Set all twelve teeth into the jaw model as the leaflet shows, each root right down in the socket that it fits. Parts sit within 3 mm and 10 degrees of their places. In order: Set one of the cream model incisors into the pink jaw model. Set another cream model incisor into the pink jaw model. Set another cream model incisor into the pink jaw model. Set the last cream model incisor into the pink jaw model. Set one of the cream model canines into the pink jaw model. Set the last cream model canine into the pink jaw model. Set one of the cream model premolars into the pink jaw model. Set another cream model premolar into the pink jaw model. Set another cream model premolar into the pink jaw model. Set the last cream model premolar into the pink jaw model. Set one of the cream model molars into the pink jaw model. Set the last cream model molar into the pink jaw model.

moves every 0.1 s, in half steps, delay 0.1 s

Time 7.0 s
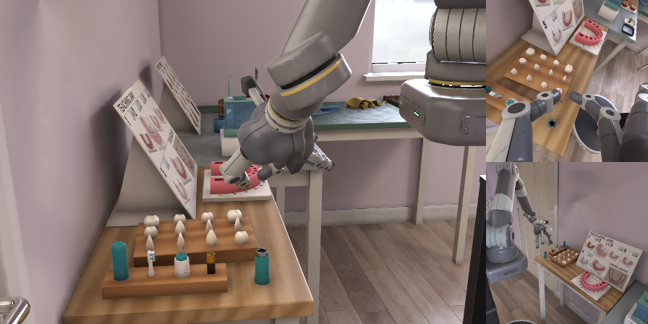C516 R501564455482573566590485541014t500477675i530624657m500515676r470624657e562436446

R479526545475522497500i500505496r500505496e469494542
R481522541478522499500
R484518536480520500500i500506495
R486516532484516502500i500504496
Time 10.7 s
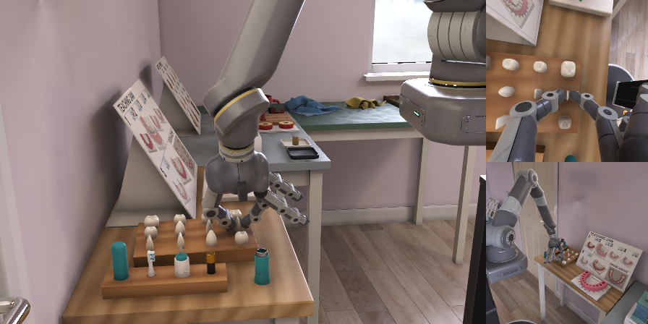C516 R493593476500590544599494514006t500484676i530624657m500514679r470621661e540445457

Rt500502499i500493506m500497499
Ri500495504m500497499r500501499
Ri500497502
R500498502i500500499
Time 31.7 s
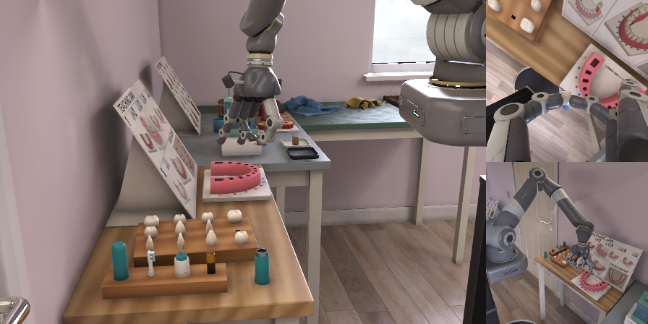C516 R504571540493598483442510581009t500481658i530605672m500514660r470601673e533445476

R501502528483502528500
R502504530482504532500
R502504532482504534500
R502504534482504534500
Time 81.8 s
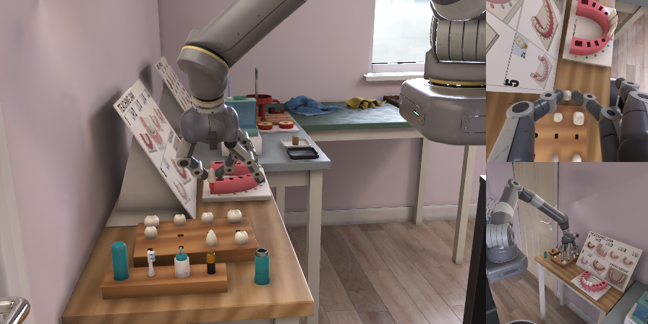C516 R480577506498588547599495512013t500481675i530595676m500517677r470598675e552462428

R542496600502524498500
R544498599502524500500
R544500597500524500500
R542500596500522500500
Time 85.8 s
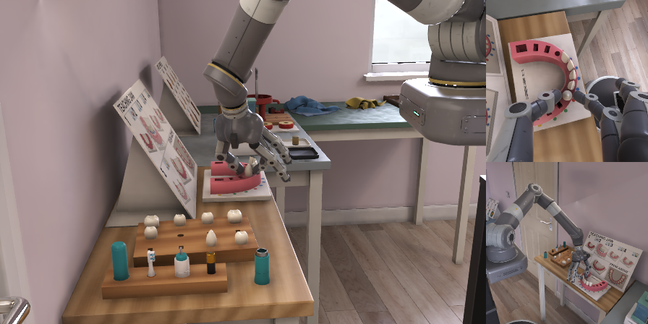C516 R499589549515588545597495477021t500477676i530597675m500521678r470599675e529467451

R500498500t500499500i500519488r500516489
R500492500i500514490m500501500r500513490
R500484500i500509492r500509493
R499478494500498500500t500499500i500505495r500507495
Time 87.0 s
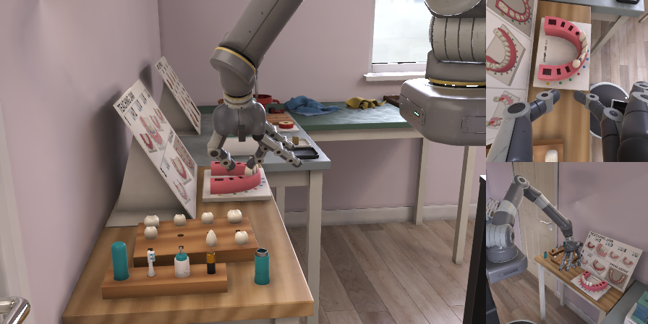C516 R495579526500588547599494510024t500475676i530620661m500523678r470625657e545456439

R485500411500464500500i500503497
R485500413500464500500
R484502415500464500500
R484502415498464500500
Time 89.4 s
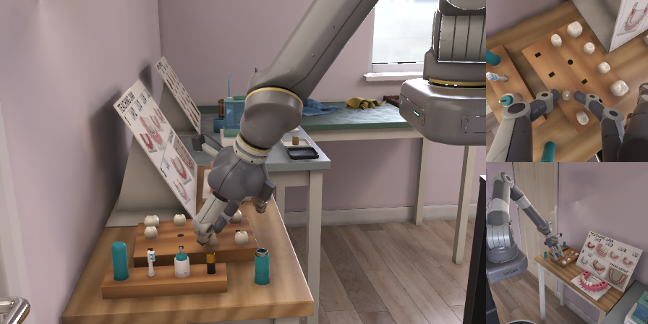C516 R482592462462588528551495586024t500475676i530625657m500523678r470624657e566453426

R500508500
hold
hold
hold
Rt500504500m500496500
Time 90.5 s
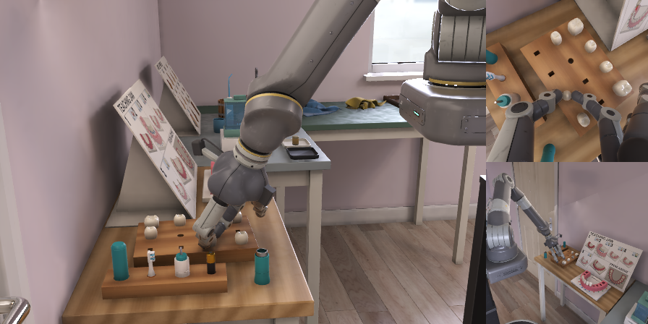C516 R481593462462588528551495586014t500480676i530625657m500518678r470624657e565454426

R500502502t500504498i500493506m500492497r500496504
Rm500492496r500493506
Rt500506498i500492506m500491497r500491508
Ri500492506r500490507
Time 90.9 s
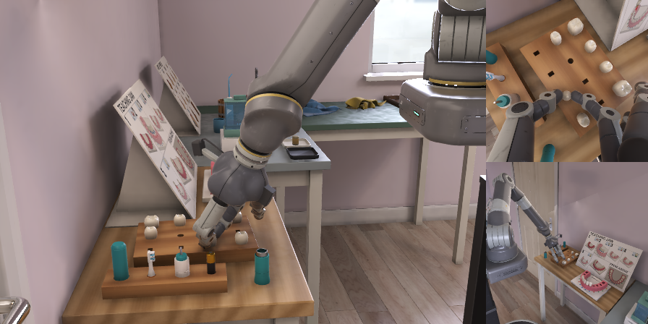C516 R481594463462588528551495586013t500480675i530619662m500517677r470618663e565454426

R500500500i500492506r500493505
R500496500i500492505r500493505
R500492500i500492505r500492505
R500486500i500492505r500494503
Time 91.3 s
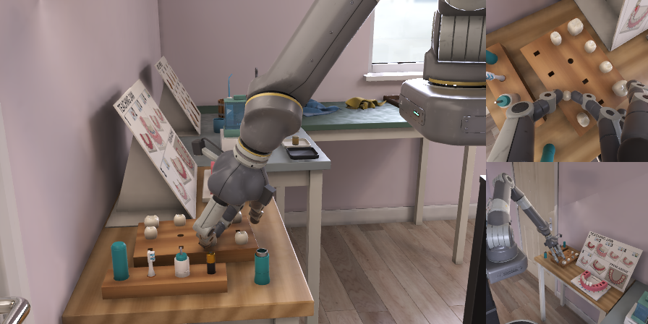C516 R481593463462588528551495586013t500481676i530609669m500517678r470609669e565454426

R500480500i500492505r500498501
R503474506i500492505r500496502
R504468516i500494503r500495503
R504464536500502498500
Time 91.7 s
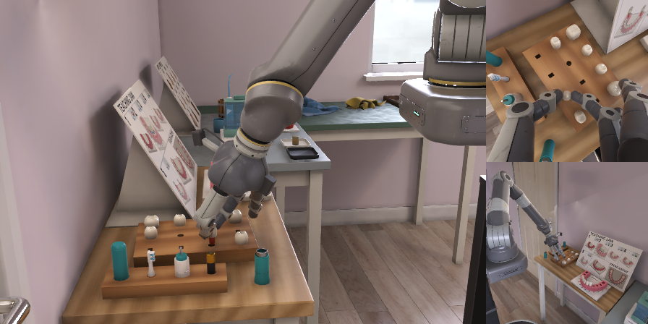C516 R482588463462588528551495586013t500481676i530600675m500517678r470603673e567451427

R509462557
R511466577500502500500i500498501
R515468593500504500500
R516474599
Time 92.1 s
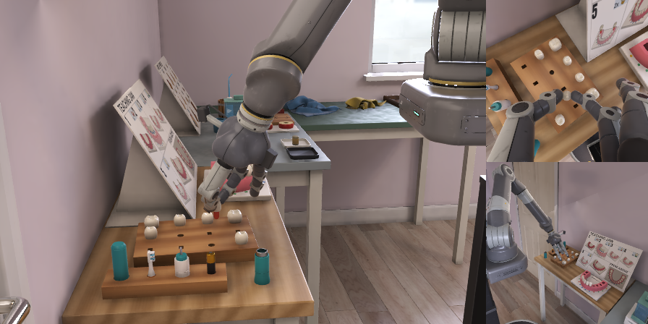C516 R484580477463588528553495585013t500481676i530596676m500517678r470599675e567442435

R516480601502504500500
R516486601
R516492599500504500500
R516496599
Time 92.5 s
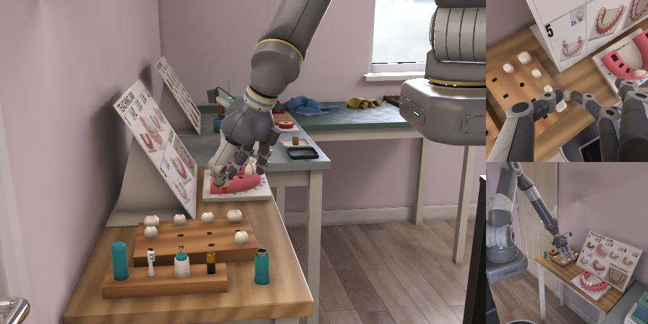C516 R488576499463588530555495584013t500481676i530595676m500517678r470599675e561433451

R516498601500504500500
R518498601
R518500599500502500500e476486586
R516500599500502500500
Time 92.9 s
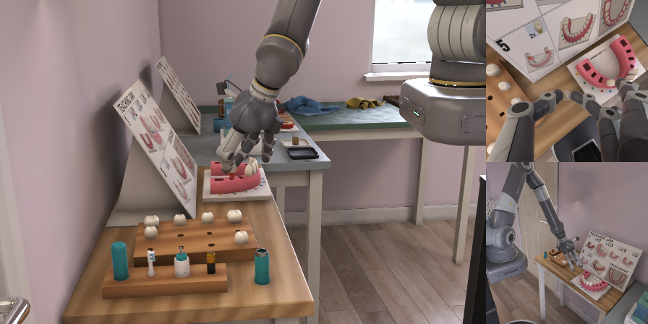C516 R491576521464588530556495582013t500481676i530595676m500517678r470599675e554428470

R516500599500504500500
R516498599
R516498599500504500500
R516500601
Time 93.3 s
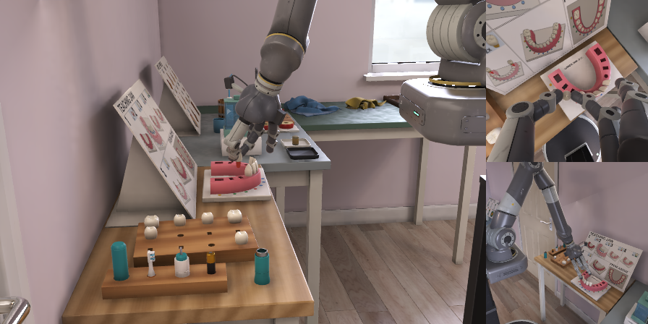C516 R495576543465588531558495581013t500481676i530595676m500517678r470599675e550426489

R516500599500502500500
R515498593500502500500
R514498583500504500500
R512500565
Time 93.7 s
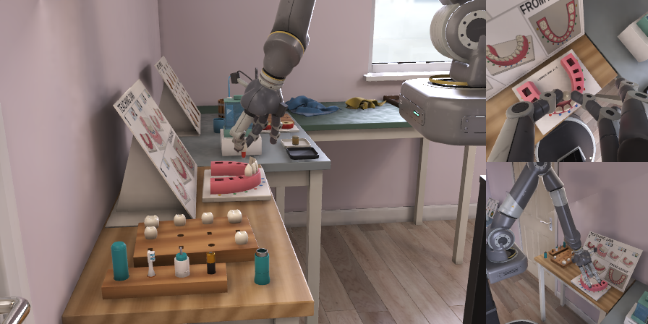C516 R498576564465588532560494580013t500481676i530595676m500517678r470599675e551426508

R507500541
R505500522
hold
hold
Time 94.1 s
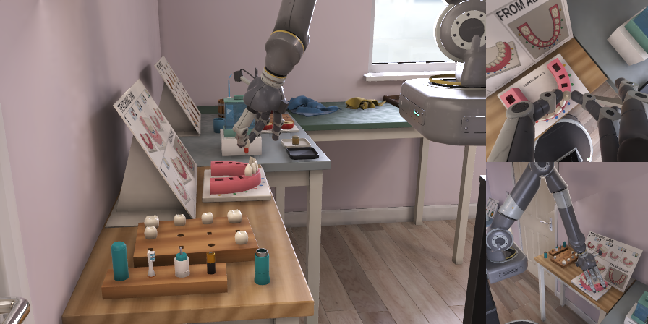C516 R500576572466588532561494579013t500481676i530595676m500517678r470599675e553427517

R500498500
hold
R500506500
R500516500
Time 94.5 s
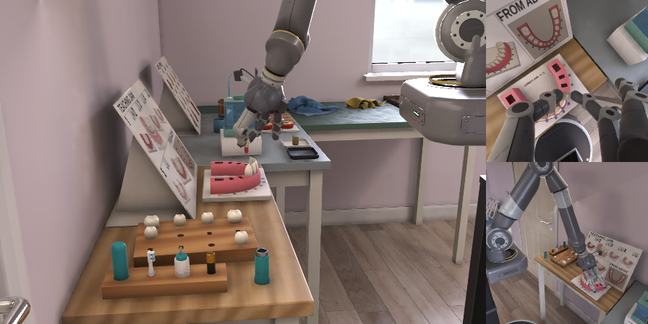C516 R500576572466588532561494579013t500481676i530595676m500517678r470599675e553426517

R500524500
R500528500
R500526500
R500522500e480516502
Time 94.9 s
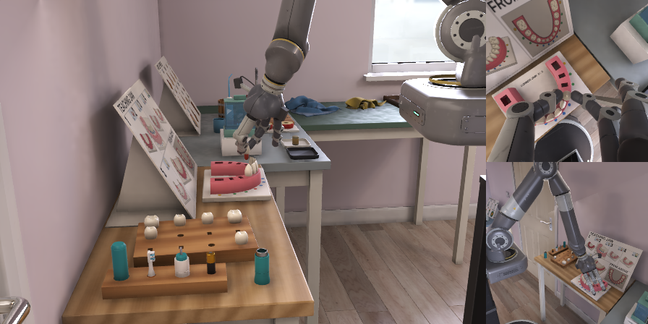C516 R500581572466588532561494579013t500481676i530595676m500517678r470599675e549429519

R500516500e484512500
R500512500e488510501
R500512500e490508503
R502512500e490510503
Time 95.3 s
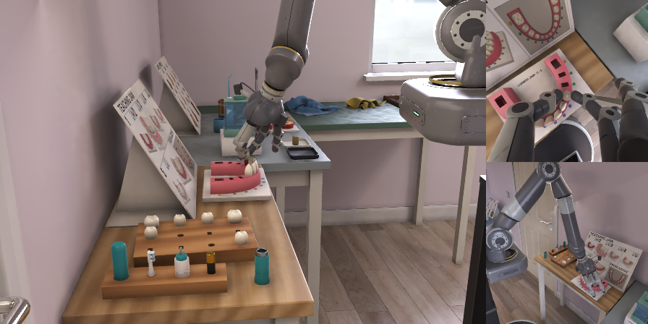C516 R500585573466588532561494579013t500481676i530595676m500517678r470599675e546432520

R502512500e488510503
R500514500e488510503
R500512500e490510503
R500510500e492508501
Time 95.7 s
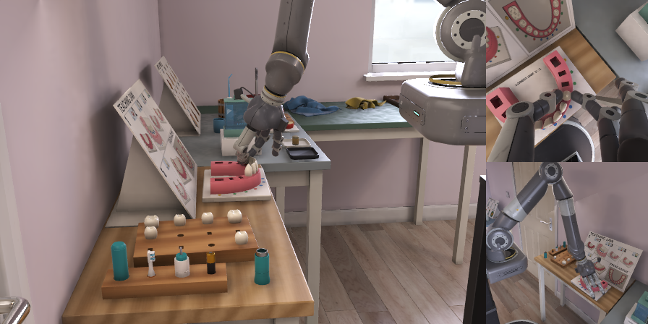C516 R500588573466588532561494579013t500481676i530595676m500517678r470599675e543434520

Re494504501
hold
hold
R500502500
hold
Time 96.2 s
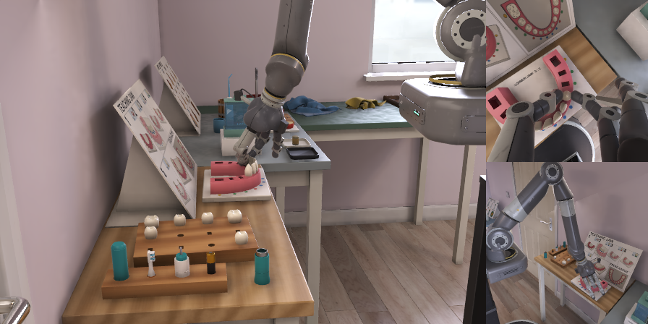C516 R500589572466588532561494579013t500480676i530595676m500517678r470599675e542435521

Rt500503499m500496499
Rt500499500m500499500
Rt500498500m500501500
Rt500497500m500503500
Rt500496500m500504500
Rt500494500i500508496m500507500r500507496
Ri500517490r500514491
Ri500521487r500519487
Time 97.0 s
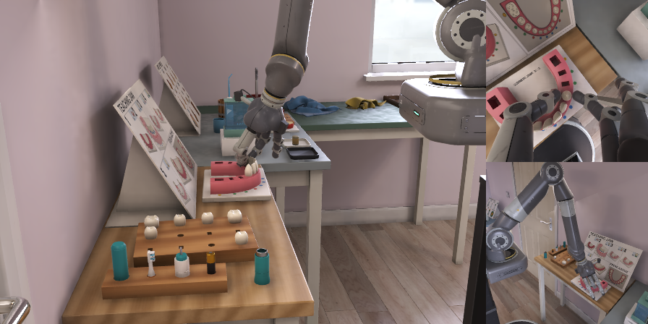C516 R500589573466588532561494579022t500476676i530597676m500521678r470600674e542435521

Ri500519487r500517488
Ri500513490r500512491
Ri500507494r500506494
R500498500i500504496r500503497
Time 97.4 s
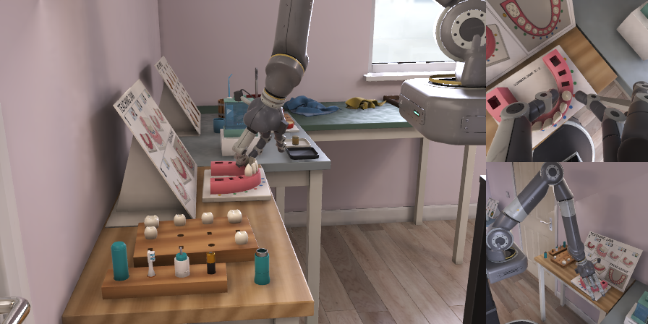C516 R500589573466588532561494579029t500473676i530620661m500525678r470621660e542435521

R500492500r500502498
R500484500r500503497
R499478494i500501499
R494474485500498500500r500505496
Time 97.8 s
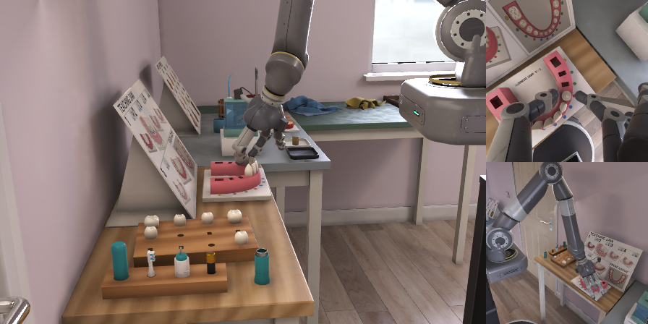C516 R500587573466588532561494579029t500473676i530624657m500525678r470621660e544434520

R486472465500496500500r500503497
R479476444500494500500r500504496
R469482425500492500500
R463488412500490500500
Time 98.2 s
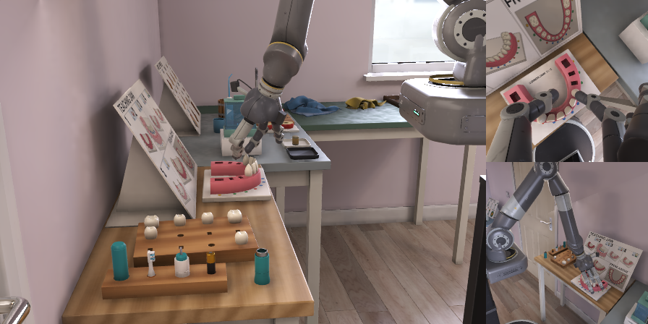C516 R497581565465588531558495581029t500473676i530624657m500525678r470623658e547430514

R462492406500490500500
R462496404500488500500
R460500402500488500500
R460502402500490500500e495510424
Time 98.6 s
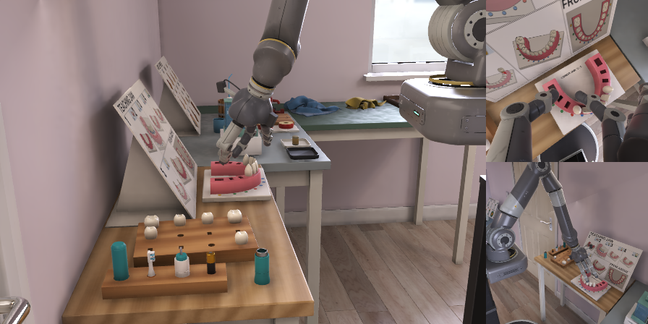C516 R488579545462588528552495585029t500473676i530624657m500525678r470625657e546429499

R460502404500490500500e499510424
R460500402500488500500e501510429
R460498404500488500500e504510433
R462500406498490500500e504512435
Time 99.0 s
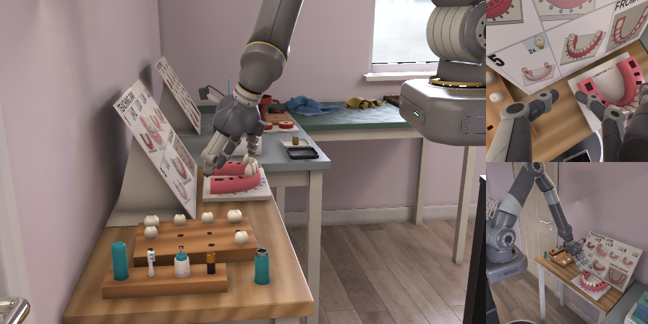C516 R479580523460588525544495589029t500473676i530624657m500525678r470625657e546431482

R460502404498490500500e504516437
R460506404500488500500e503520439
R463512410500490500500
R466518418500492500500
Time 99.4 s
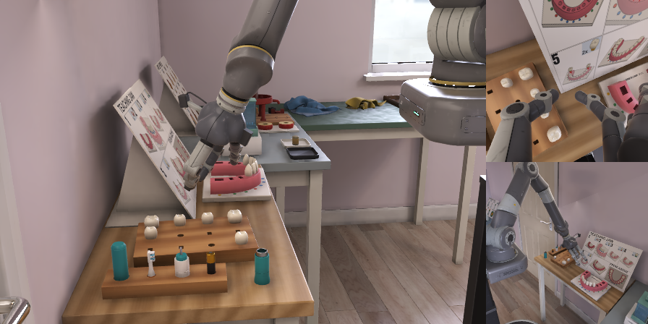C516 R471580502458588521537495593029t500473676i530624657m500525678r470625657e546434468

R474518437500492502500
R485514460500494502500
R491506479
hold
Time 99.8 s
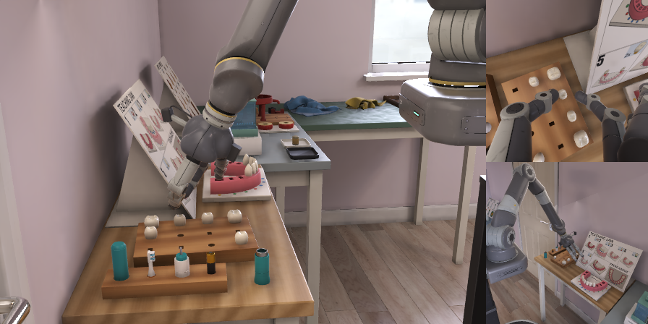C516 R465584488457588520532495595029t500473676i530624657m500525678r470625657e546440458

hold
hold
R500512502
R500524500
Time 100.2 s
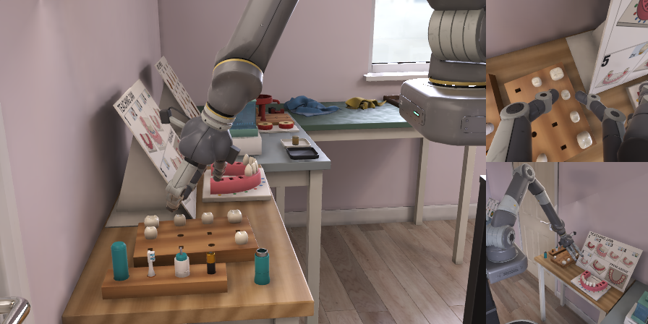C516 R464584487457588519532495595029t500473676i530624657m500525678r470625657e546440458

R500530500
R500530500
R500526500
R500520502
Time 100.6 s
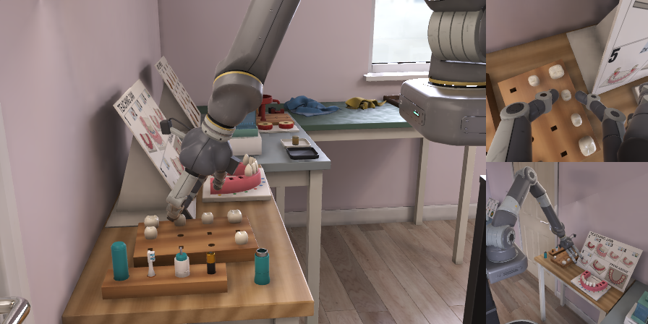C516 R464590487457588519532495595029t500473676i530624657m500525678r470625657e542444457

R500514500
R502510500
hold
hold
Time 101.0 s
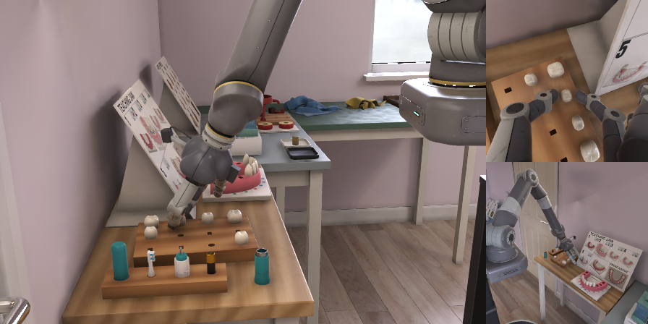C516 R464593487457588519532495595029t500473676i530624657m500525678r470625657e540446457

Rt500503500m500496500
Rt500504500m500495500
Rt500504500
Rt500504500m500495500
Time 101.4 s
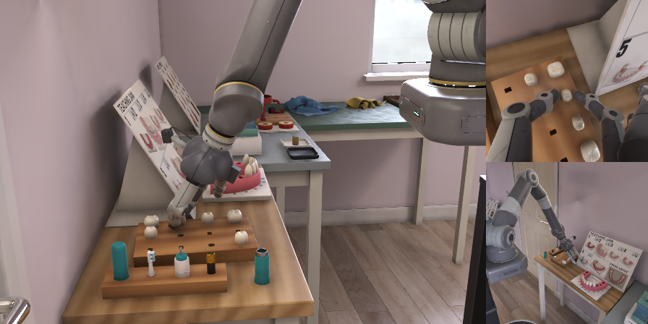C516 R465594487457588519532495595023t500475676i530624657m500522678r470625657e540446457

Rt500504500m500495500
Rt500504500m500495500
Rt500501500m500498499r500499501
Rt500503498i500496504m500493497r500495504
Rt500505498i500493506m500491496r500493506
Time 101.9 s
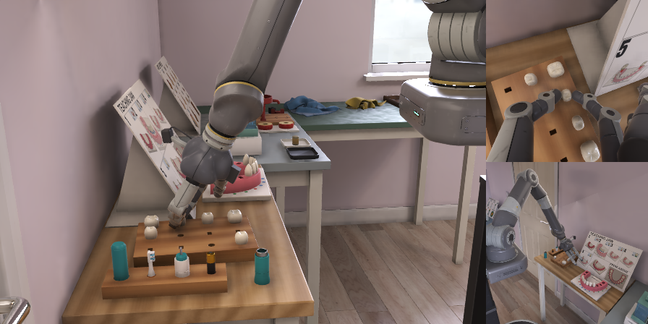C516 R465593487457588519532495595018t500478676i530624657m500519679r470625657e540446457

Rt500504498i500493506m500493497r500492506
Rt500503499i500492506m500496499r500492506
Ri500492506m500497499r500492506
Ri500493505
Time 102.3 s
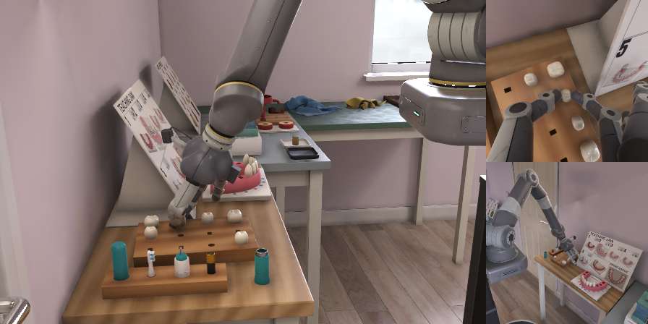C516 R465594487457588519532495595017t500478675i530617663m500518677r470616663e540446457

R500496500i500495503r500495503
R500490500
R500482500
R500476500i500501500r500501500
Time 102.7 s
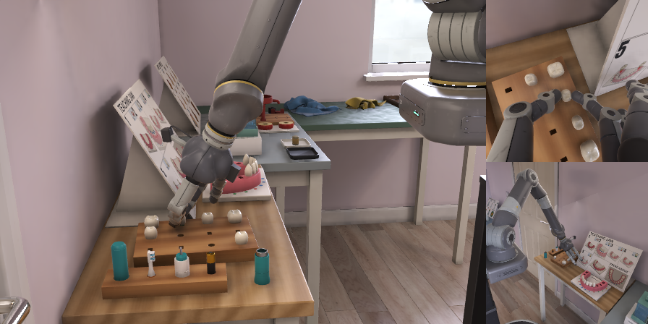C516 R465593487457588519532495595017t500478675i530609668m500518678r470609668e540446457

R503468506500502500500
R503464512500508500500
R509464523500518498500
R514464533500524498500
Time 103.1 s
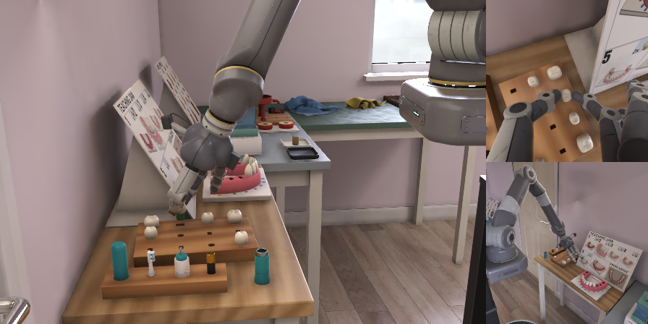C516 R465586488457588520534495594017t500478675i530611668m500518678r470610668e544441457

R519468542500530500500
R522472548500534500500
R520478550500536500500t500504499i500499500m500494498r500498501
R520482550502536500500t500505499i500498501r500496502
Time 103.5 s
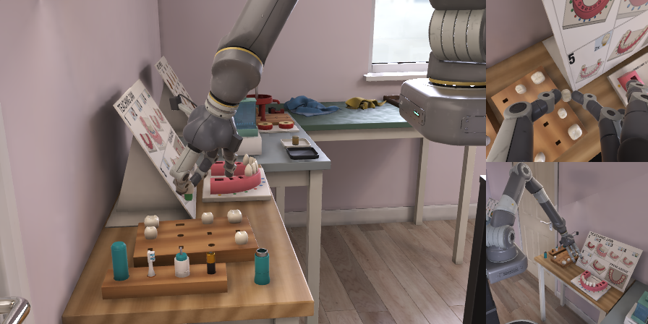C516 R469579497463588528554496584017t500478675i530610668m500518678r470610668e550439454

R520488550502536500500i500496502m500493498r500494503
R520494548502536500500t500506498i500493504m500492497r500493504
R520498550502536500500i500492505r500492504
R520500550502536500500i500492505r500492504
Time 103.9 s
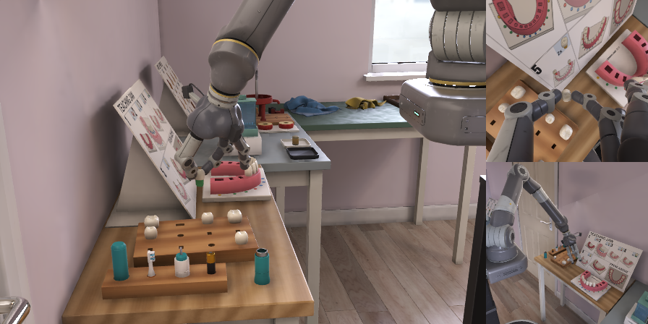C516 R474576508472588537575496566016t500478676i530606670m500518678r470604671e551442449

R520500550500536500500i500493503r500494503
R520500550500536500500
R520500552502536498500
R520502552502536498500t500504498i500499501m500493498
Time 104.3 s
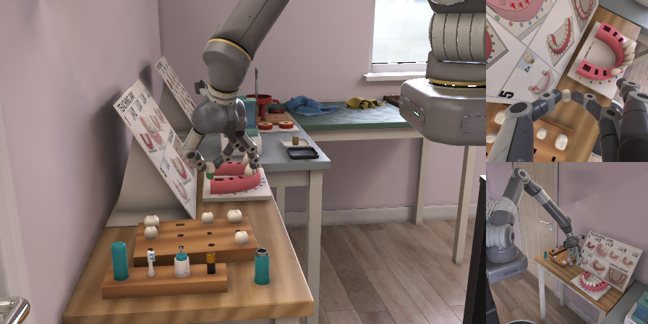C516 R479576519483588544590496543016t500479675i530597675m500518677r470596675e548447446

R520500552500536500500t500505498
R520500552500536500500m500492498
R520500550502536500500i500499500r500499500
R520500550502534500500i500499500
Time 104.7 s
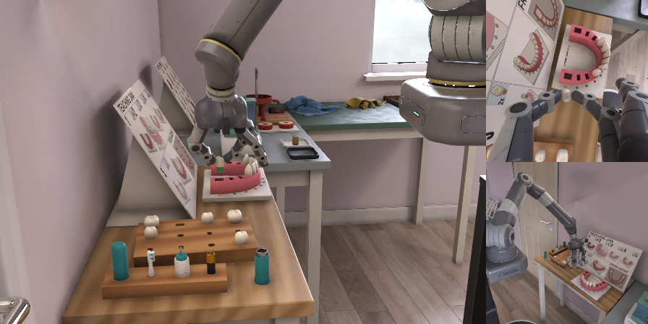C516 R484576531496588547598495517016t500478675i530596676m500518678r470596676e542453446

R518500546500530500500
R517500542500528498500
R512500529500520498500m500493498
R506500515500510500500i500501499r500501500
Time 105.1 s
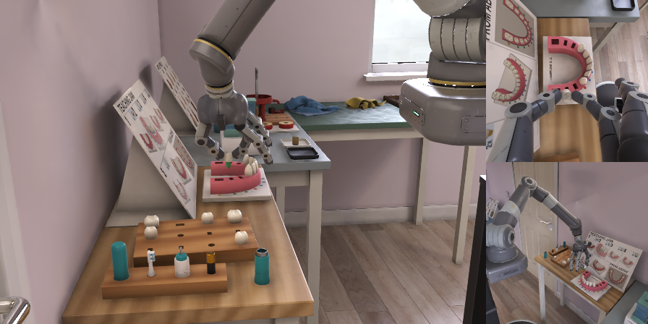C516 R488576541508588546600495492016t500478675i530595676m500518678r470595676e536458448

R503498508500504500500
Rt500503499i500505498m500496498r500505498
R500500500i500509496m500496499r500508496
Ri500510495r500510495
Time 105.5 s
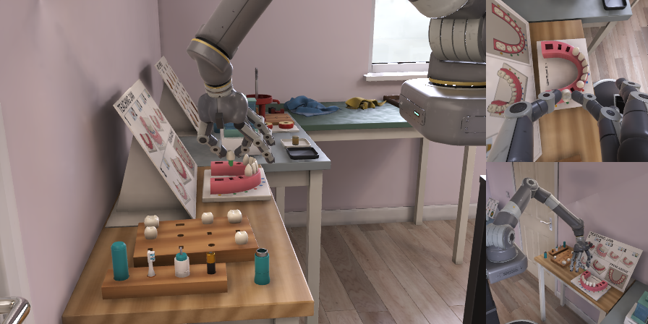C516 R489576543511588546599495487016t500478675i530597675m500518678r470597675e534459449

Rt500502500i500508495r500509495
hold
R500506500500502502500i500504498r500504498
R500516500
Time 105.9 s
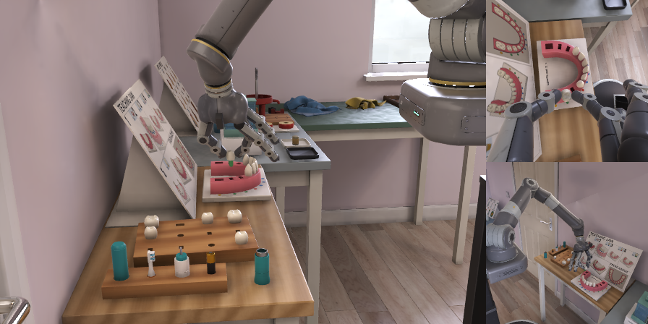C516 R489576543511588546599495488017t500478676i530607670m500518678r470607670e534459449

R500524500500502500500
R500528500
R500526500
R500520500
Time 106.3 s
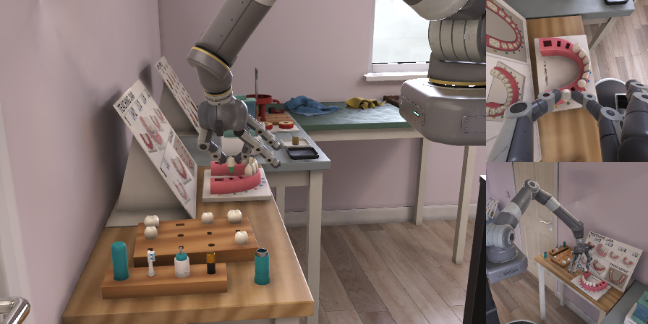C516 R489581543511588546599495486017t500478676i530610669m500518678r470610669e532462449

R500516500t500503499i500501499r500501499
R500514500
R500512500
R500512500
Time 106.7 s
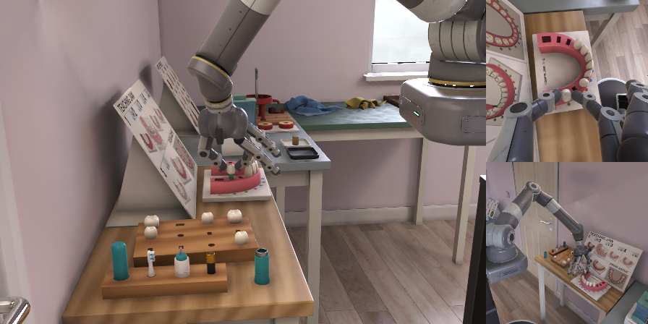C516 R489585543511588546599495486017t500478676i530610668m500518678r470610668e531465449

R500512500
R500512500
R500512500
R500510500
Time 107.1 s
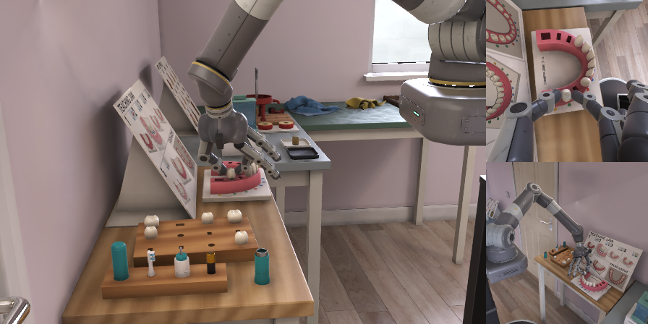C516 R489588543511588546599495486017t500478676i530610668m500518678r470611668e530466449

R500506500
hold
Rt500503499i500499501m500495498r500499501
Rt500504499i500497502m500494498r500497502
Ri500495503r500495503
Rt500502499i500498501m500497499r500498501
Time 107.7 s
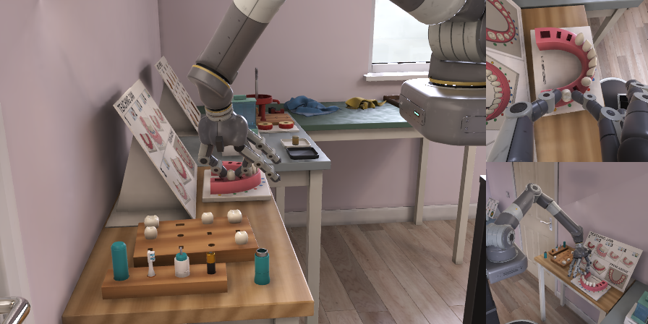C516 R489589543511588546599495486016t500478676i530609669m500518678r470609669e529467449

Rt500499500i500502498m500500501r500503498
Rt500498500m500502500r500504498
Rt500497500m500503500
Rt500495500m500504499
Rt500493501i500505497m500506500r500503497
